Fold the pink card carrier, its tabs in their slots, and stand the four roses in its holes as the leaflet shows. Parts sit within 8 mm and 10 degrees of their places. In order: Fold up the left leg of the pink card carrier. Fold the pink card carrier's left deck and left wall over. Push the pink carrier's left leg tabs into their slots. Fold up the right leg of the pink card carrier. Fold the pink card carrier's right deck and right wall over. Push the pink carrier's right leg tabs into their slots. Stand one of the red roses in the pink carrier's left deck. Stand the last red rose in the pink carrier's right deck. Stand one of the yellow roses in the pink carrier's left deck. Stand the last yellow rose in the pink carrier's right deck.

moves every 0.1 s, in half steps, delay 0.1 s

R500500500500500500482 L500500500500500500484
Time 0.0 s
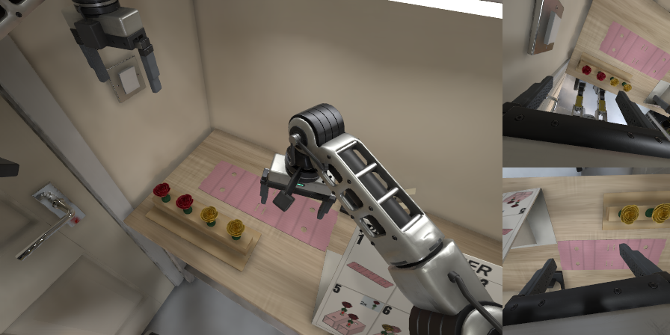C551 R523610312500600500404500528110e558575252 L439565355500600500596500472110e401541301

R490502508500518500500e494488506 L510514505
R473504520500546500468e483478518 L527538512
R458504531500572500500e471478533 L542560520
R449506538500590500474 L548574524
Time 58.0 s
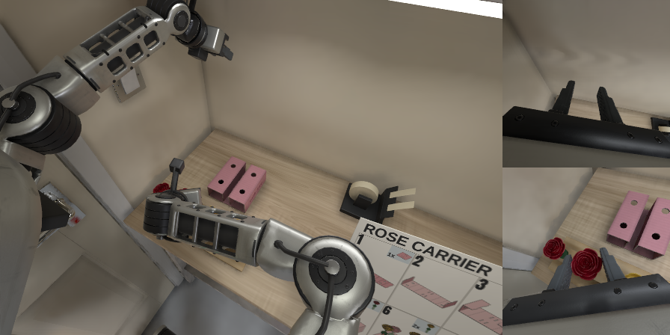C551 R456632335489573567599500517047e525575267 L480574410536564568589500453040e419559318

R533448548
R545472569
R552492581500500500496
R556502585
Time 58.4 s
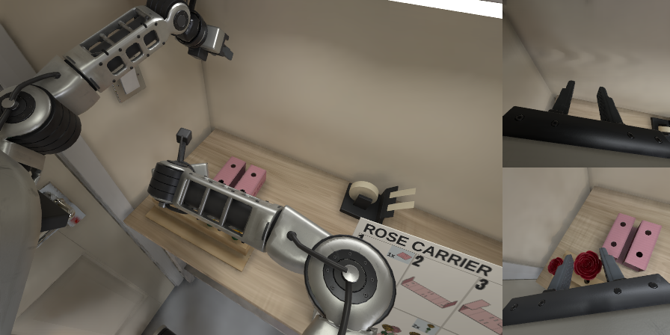C551 R462620345489573567599500517045e526571266 L480574410536564568589500453040e419559318

R556502585
R555502584
R555502584
R551508579
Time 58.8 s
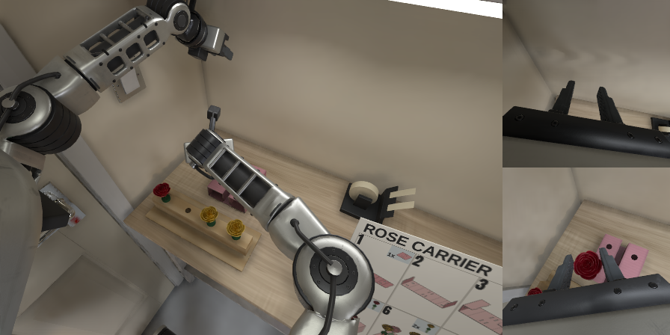C551 R475620363489573567599500517045e523576268 L480574410536564568589500454040e419559318

R546516571
R532530551
R516546523
R504538507
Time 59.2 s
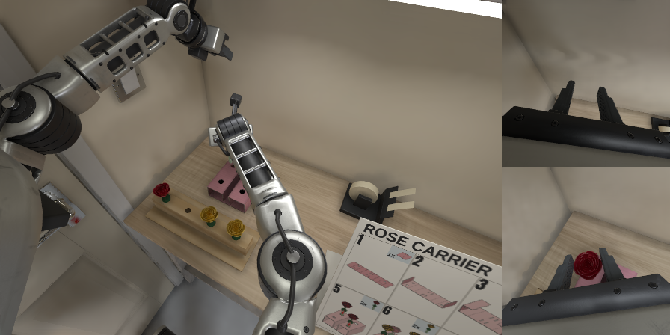C551 R485623378488573567599500517045e512583272 L480574410536564568589500454040e419559318

R501518502
hold
hold
hold
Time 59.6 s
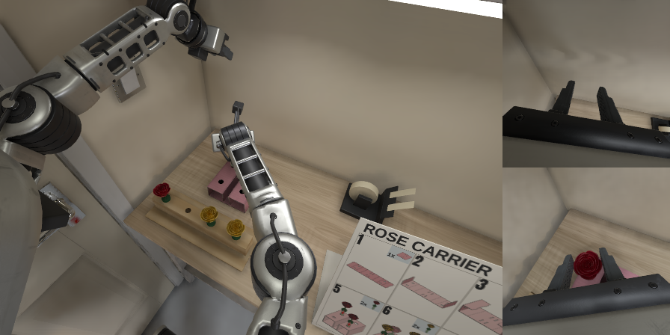C551 R485629379489573567599500517045e511586273 L480574410536564568589500453040e419559318

R497508499
R498516501
R500522500
R500526500
R502536499
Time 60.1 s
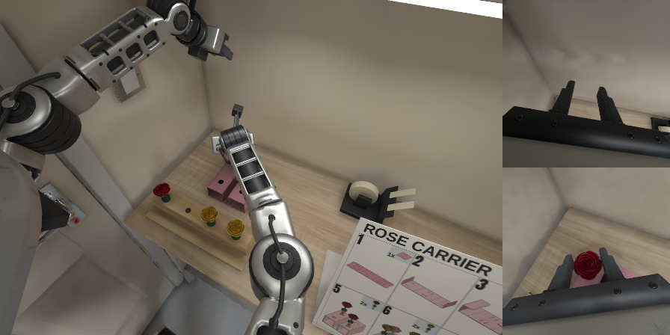C551 R485632379489573567599500517045e511588273 L480574410536564568589500453040e419559318

R500544500
R500540500
R500532500
R502524499
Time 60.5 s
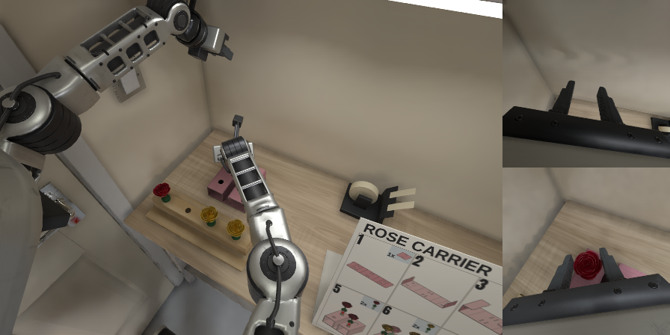C551 R485639379489573568599500517045e510592273 L480574410536564568589500453040e419559318

R502522499
R502518499
hold
hold
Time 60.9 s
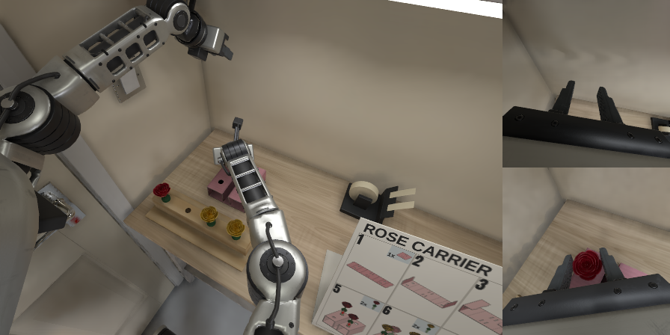C551 R485641379488572568599500517045e510593273 L480573410536564568589500453040e419559318

R502508499
R502504499497500499516
R502502499
hold
hold
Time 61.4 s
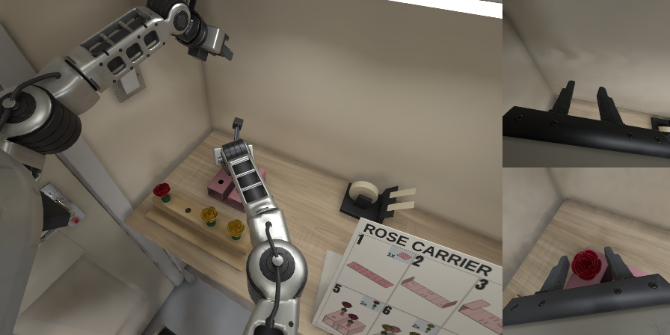C551 R485641379489573567599500517061e510593273 L480574410536564568589500454040e419559318

hold
hold
R500466500
R496436498
